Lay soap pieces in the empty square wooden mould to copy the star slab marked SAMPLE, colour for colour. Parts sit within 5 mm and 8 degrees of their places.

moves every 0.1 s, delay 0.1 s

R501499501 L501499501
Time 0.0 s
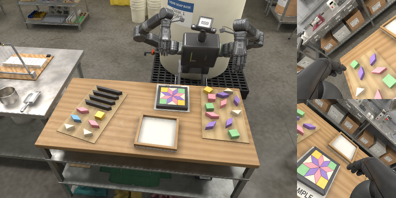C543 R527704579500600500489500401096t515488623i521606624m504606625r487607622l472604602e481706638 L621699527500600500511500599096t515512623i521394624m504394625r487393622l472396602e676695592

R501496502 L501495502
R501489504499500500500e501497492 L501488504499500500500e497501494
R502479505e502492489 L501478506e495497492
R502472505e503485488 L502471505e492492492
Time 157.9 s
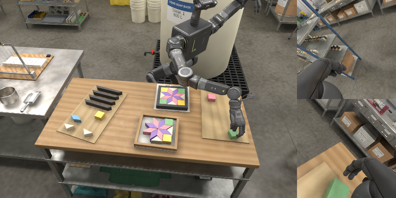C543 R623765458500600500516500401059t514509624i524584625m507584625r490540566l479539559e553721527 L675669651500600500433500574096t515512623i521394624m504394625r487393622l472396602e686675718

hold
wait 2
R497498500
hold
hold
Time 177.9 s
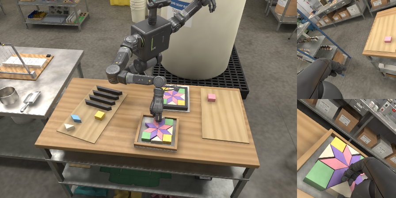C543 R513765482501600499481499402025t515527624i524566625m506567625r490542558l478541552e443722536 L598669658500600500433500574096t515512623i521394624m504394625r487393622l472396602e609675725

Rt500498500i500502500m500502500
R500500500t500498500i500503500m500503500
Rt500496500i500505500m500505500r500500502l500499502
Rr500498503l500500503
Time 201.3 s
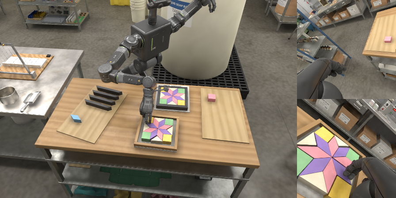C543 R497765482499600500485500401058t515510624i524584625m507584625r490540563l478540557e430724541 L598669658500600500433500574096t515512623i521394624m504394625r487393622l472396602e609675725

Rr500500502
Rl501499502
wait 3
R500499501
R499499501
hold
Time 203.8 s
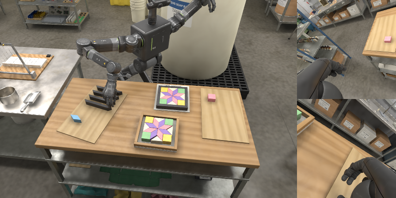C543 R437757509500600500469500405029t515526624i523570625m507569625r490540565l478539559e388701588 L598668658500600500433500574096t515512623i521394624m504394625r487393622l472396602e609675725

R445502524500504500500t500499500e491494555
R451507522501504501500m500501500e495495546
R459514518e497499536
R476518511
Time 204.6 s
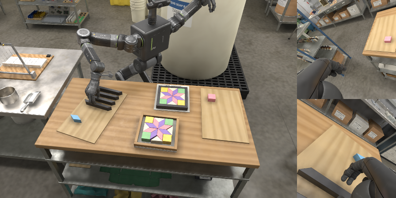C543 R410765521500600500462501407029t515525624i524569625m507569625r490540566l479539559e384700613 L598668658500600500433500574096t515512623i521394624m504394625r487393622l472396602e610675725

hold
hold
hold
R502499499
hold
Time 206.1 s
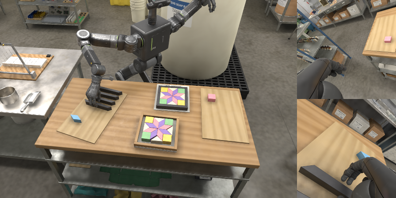C543 R410770521500600501462501407029t515525624i524569625m507569625r490540566l479539559e384701611 L598668658500600500433500574096t515512623i521394624m504394625r487393622l472396602e610675725

hold
Rt500502500i500498500m500497500
Rt500508500i500492500m500491500
Rt500507500i500493500m500494500
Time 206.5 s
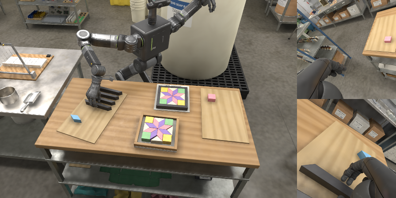C543 R410771521500600500462500407027t515526624i524567625m507567625r490540566l479539559e384701611 L598668658500600500433500574096t515512623i521394624m504394625r487393622l472396602e610675725

Rt500506499i499497499m500498499r500500499
Rt501511496i499496498m499496497r500500497l500500498
Rt502518494i498492497m499492496
Rt502516495r500500497l501500497
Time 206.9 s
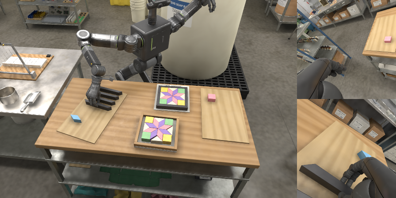C543 R410771521500600500462501407015t515533623i524563625m506563624r490540564l479539558e384701611 L598668658500600500433500574096t515512623i521394624m504394625r487393622l472396602e610675725

Ri499491497m500492497r500500497
Rt501515495m500492497r500500497l501501498
Rr500500497l500500498
Ri499491498r500500497l500500498
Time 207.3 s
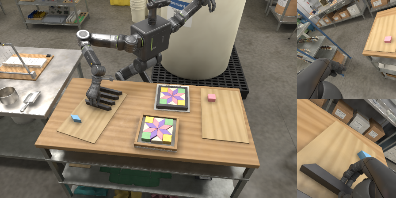C543 R410771521500600500462500407014t515533623i524562624m506562624r490540561l479540555e384701611 L598668658500600500433500574096t515512623i521394624m504394625r487393622l472396602e610675725

hold
R501493500r500501498l500501498
R501483500
R506470498
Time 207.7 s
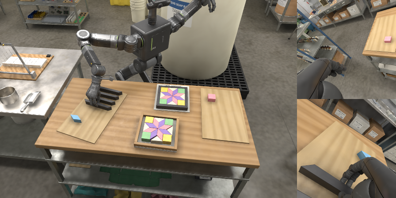C543 R410770521500600500462501407014t515533623i524562625m506562624r490540558l479540553e384701611 L598668658500600500433500574096t515512623i521394624m504394625r487393622l472396602e610675725

R515459495500499500500t501516495r500501499l500501499e501493499
R530462491500498500500
R545474487500497500500
R556488484500496500500r499501499l500501499
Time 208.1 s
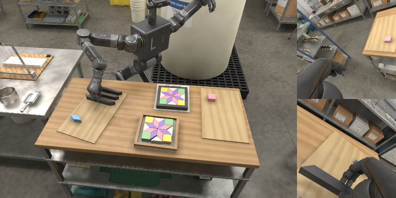C543 R419756518500600500464500407014t515533624i524562625m506562624r490541557l478541552e385698606 L598668659500600500433500574096t515512623i521394624m504394625r487393622l472396602e610675725

R560495482500496500500
R561498482500496500500
R560499483500496500500e517515443
R560499483500496500500e520519443
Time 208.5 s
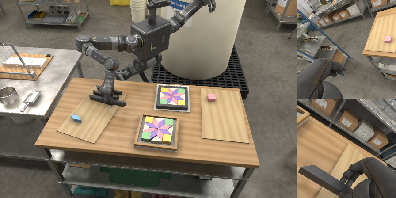C543 R439755512500600500468500405014t515533624i524562625m506562624r490542556l478542551e387700591 L598668658500600500433500574096t515512623i521394624m504394625r487393622l472396602e610675725

R560499483500496500500e525521443
R561499483500496500500e530522444
R560500483500496500500
R560499482500496500500
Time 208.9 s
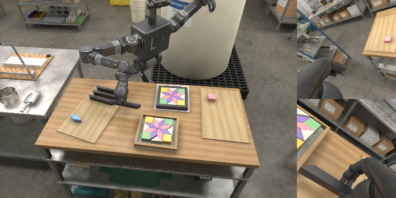C543 R461755506500600500473500404014t515533624i524562625m506562624r490542556l478542551e396707570 L598668658500600500433500574096t515512623i521394624m504394625r487393622l472396602e609675725

R560499482500496500500
R560499483500496500500
R560499483499495500500
R560499483499495500500e553516466
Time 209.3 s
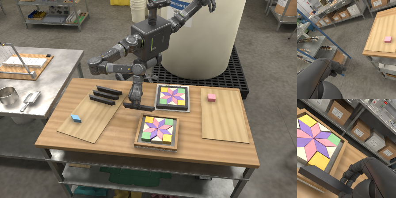C543 R486755498500600501479501402014t515533624i524562625m506562624r490542556l478542551e417719548 L598668658500600500433500574096t515512623i521394624m504394625r487393622l472396602e609675725

R560499483499496500500
R557500485500497500500
R550503487500497500500
R538507490
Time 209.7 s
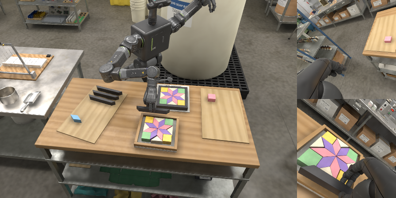C543 R506756492500600501484501401014t515533624i524562625m506562624r490542556l478542551e433723539 L598669658500600500433500574096t515512623i521394624m504394625r487393622l472396602e609675725

R524510493
R511509497
hold
hold
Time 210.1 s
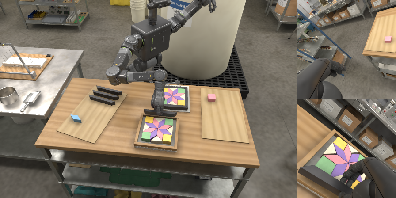C543 R514759490500600501485501401014t515533624i524562625m506562624r490542556l478542551e443726536 L598669658500600500433500574096t515512623i521394624m504394625r487393622l472396602e609675725

hold
R500499500
R500499500499500499500
R500499501498502498500
R499500501497503498500
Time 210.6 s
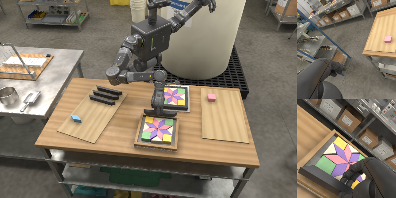C543 R514759490500600500485500401014t515533624i524562625m506562624r490542556l478542551e443726536 L598669658500600500433500574096t515512623i521394624m504394625r487393622l472396602e609675725

R499502501498503499500
R499505501
R500506500
R500505500
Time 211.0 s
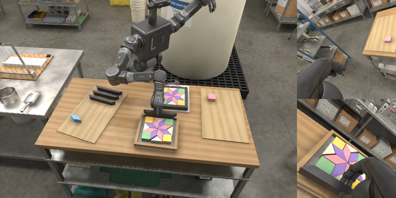C543 R514761490502600498482498402014t515533624i524562625m506562624r490542556l478542551e442726537 L598669658500600500433500574096t515512623i521394624m504394625r487393622l472396602e609675725

R500503498
R499501497
R499499496
R499499496
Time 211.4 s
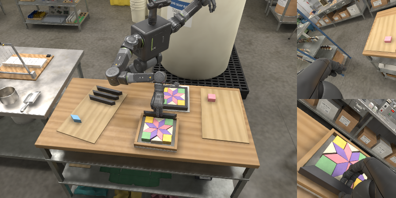C543 R514762489502600498482498402014t515533624i524562625m506562624r490542556l478542551e442727537 L598669658500600500433500574096t515512623i521394624m504394625r487393622l472396602e609675725

R500498497
R500499498
hold
hold
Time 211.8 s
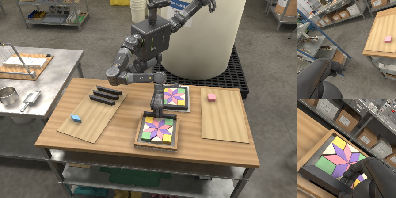C543 R514762488502600498482498402014t515533624i524562625m506562624r490542556l478542551e443727537 L598669658500600500433500574096t515512623i521394624m504394625r487393622l472396602e609675725

Rt503516495i498491497m499493498r500501500
hold
hold
hold
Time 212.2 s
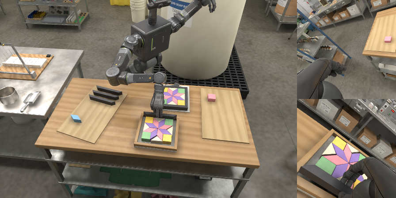C543 R514762488502600498482498402014t515533624i523562625m506562625r490543556l478542551e443727537 L598669658500600500433500574096t515512623i521394624m504394625r487393622l472396602e609675725

hold
R499498501
hold
hold
R499499501
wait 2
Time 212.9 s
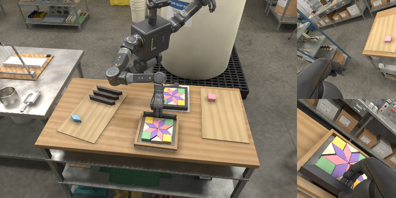C543 R514762488502600498482498402014t515533624i523562625m506562625r490543556l478542551e442727537 L598669658500600500433500574096t515512623i521394624m504394625r487393622l472396602e609675725

R500499500499499501500
R501499500499498502500
R501500501t502516494m500493497
R501501501
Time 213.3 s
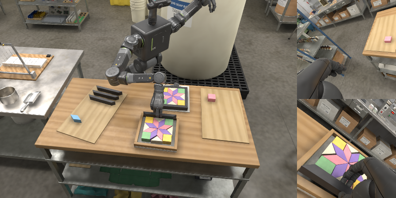C543 R514762488500600497483497401014t515533624i523562625m506562625r490543556l478542551e443727537 L598669658500600500433500574096t515512623i521394624m504394625r487393622l472396602e609675725

R500504501
R500505501
R500506501
R500505502
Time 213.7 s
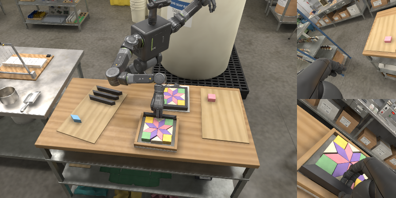C543 R514764488500600497483497401014t515533623i523562625m506562625r490543556l478542551e442728537 L598669658500600500433500574096t515512623i521394624m504394625r487393622l472396602e609675725

hold
hold
hold
Rt501512496i499493497m500495498
Rt500504499i500498499m500498499
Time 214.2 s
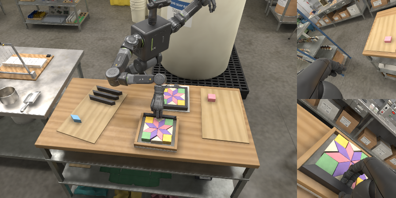C543 R514766488500600497483497401014t515533623i523562625m506562625r490543556l478542551e442728537 L598669658500600500433500574096t515512623i521394624m504394625r487393622l472396602e609675725

Rt500499500i500501500m500501500
Rt500499500i500501500m500501500
Rt500499500i500502500m500502500
Rt500497500i500503500m500503500r500500501l500500501
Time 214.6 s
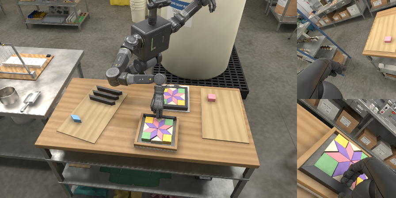C543 R514766489500600497483497401017t515531624i523563625m506564625r490543556l478542551e442728537 L598669658500600500433500574096t515512623i521394624m504394625r487393622l472396602e609675725

Rt500495500i500505500m500505500r500499502l500498504
R500500500t500495500r500498506l500499503
Rr500499504l501498505
Rl500500503
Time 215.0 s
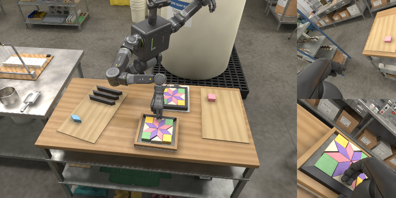C543 R514766489500600497483497401027t514527624i523568625m506569625r490541560l478541554e442728537 L598669658500600500433500574096t515512623i521394624m504394625r487393622l472396602e609675725

R499497501t501499501r500500502l500500502
R493485502l500500502e495491500
R485473504r500500502
R467474508500502500500r500500502
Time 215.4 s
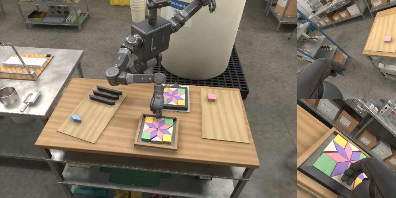C543 R511761489500600497483497401028t515525624i523569625m506569625r490541563l478540558e440726537 L598669658500600500433500574096t515512623i521394624m504394625r487393622l472396602e610675725

R450484512500503500500t500499500i500501500r500500502l501500501
R438494515501504500500
R436497516501503500500r500499501
R437499517501503500500r500499501l500499501
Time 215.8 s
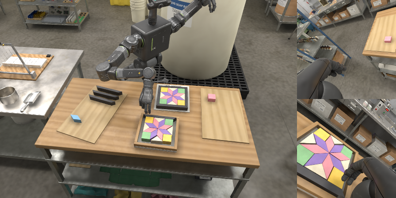C543 R491757494500600497479497402030t515524625i524569625m506569625r490541565l479540559e421721545 L598668658500600500433500574096t515512623i521394624m504394625r487393622l472396602e610675725

R438499517501503500500
R439499519501504500500
R440499522501504500500
R441499525501504500500e459472553
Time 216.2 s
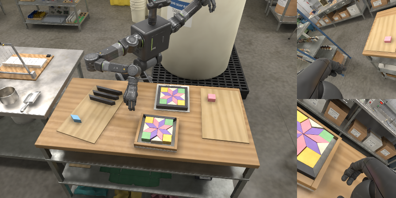C543 R467757501500600498475498403030t515524624i524569625m506569625r490540566l478539560e402711562 L598668658500600500433500574096t515512623i521394624m504394625r487393622l472396602e609675725

R442499527501504500500e464473557
R443499529501504500500e468476561
R444500531501503500500e473477565
R445499533501503500500e478480568
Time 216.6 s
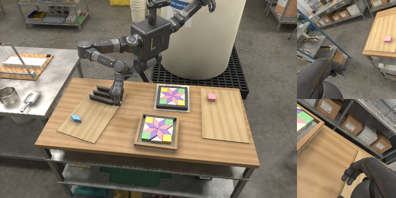C543 R445757512500600498470499405030t515524624i524569625m506569625r490540566l478539560e390701584 L598668658500600500433500574096t515512623i521394624m504394625r487393622l472396602e609675725

R447500535501504500500e484482569
R448500536501504500500e490486569
R449502535501504500500e495489568
R454507531501503500500e499494560
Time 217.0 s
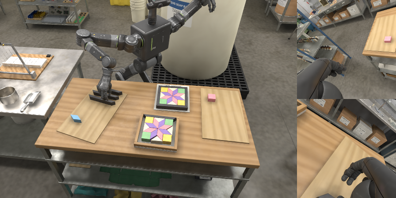C543 R425758526501600499466500406030t515524624i524569625m506569625r490540566l478539560e385695611 L598668658500600500433500574096t515512623i521394624m504394625r487393622l472396602e610674725

R463514526e502499547
R477518516
R490518507
R498512501
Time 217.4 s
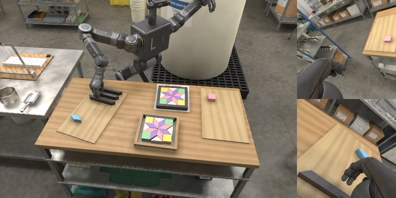C543 R415763533501600500464500407030t515524624i524569625m506569625r490540566l478539560e385695623 L598668659500600500433500574096t515512623i521394624m504394625r487393622l472396602e610675725

hold
R501500499
hold
hold
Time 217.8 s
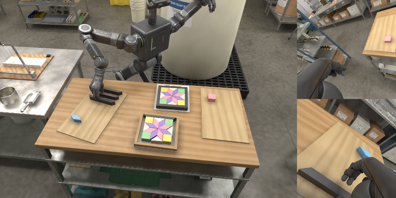C543 R414765533501600500464500407030t515524624i524569625m506569625r490540566l478539560e385696623 L598668658500600500433500574096t515512623i521394624m504394625r487393622l472396602e610675725

hold
hold
R502500498
hold
hold
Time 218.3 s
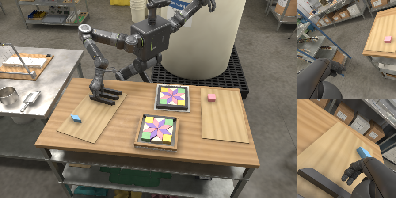C543 R415765533500600500464500407030t515524624i524569625m506569625r490540566l478539560e385696622 L598668658500600500433500574096t515512623i521394624m504394625r487393622l472396602e610675725

hold
R501506500500501500500
R502513500
R502516500
R502513499
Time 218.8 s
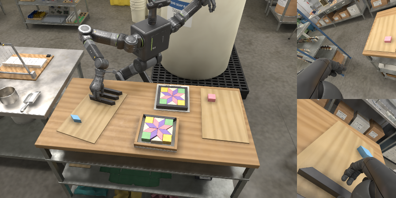C543 R415768533501600500463500407030t515524624i524569625m506569625r490540566l478539560e385698621 L598668659500600500433500574096t515512623i521394624m504394625r487393622l472396602e610675725

R501507499500500501500
hold
R501500500
Rt500503500i500499500m500498500
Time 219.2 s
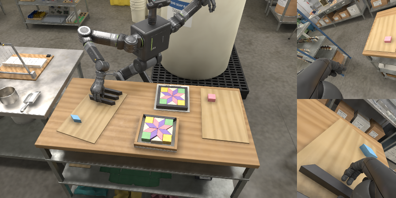C543 R415771533500600500463500407030t515524624i524569625m506569625r490540566l478539560e384699620 L598668658500600500433500574096t515512623i521394624m504394625r487393622l472396602e610675725

Rt500509500i500493500m500492500
Rt500511500i500490500m500489500
Rt500505500i500490500m500495500
Rt500499500i500496501m500501500
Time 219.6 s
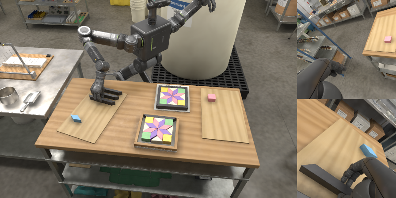C543 R415771533500600500463500407017t515531625i524563625m506563626r490540566l478539560e384699620 L598668658500600500433500574096t515512623i521394624m504394625r487393622l472396602e610675725

Rt501508497i499499499m500496498l501500499
Rt501517495i499496498m500492497r500500497l501500497
Rt502522492i499492496m499490495
Rm499490496r500500497l501500497
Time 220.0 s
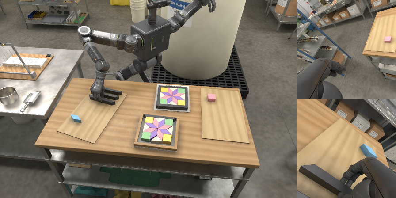C543 R415771533500600500463500407015t515532624i523562625m506562625r490540565l479539558e384699620 L598668658500600500433500574096t515512623i521394624m504394625r487393622l472396602e610675725

Rt502520493m499489496r500500497l501501497
Ri498491497
Rr500500497l500500498
Rr500501497l500500498
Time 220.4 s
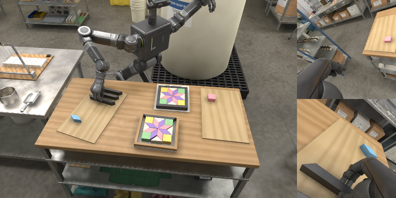C543 R415771533500600500463500407014t515533624i524562625m506562625r490540561l479540555e384699620 L598668658500600500433500574096t515512623i521394624m504394625r487393622l472396602e610675725

hold
R501493500
R501482500r500501498l500501499
R505470496500499500500
